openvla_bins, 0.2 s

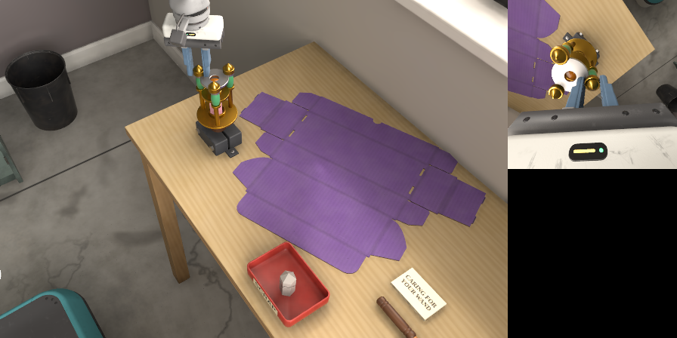R -116 -209 1097, 1 62 78, -99 -8 8, 23. Camera 926, -1 -62 -78

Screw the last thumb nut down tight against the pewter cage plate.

128 128 128 128 129 130 29
